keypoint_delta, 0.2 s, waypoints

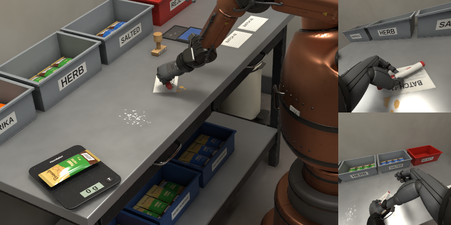R 17 681 1646, -63 67 -39, -35 20 91, 81, tips 13 -10 103, 18 89 104, 3 90 105, -11 90 102. L -70 949 1611, -11 84 54, 98 0 21, 5, tips 13 -27 104, 13 -51 105, 6 -38 52, -8 -36 47. Camera 974, -3 56 83, 100 6 0

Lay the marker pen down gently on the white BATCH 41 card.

R500500500 L500507501496501496505501498t501487496i502513495m500500500r500500500
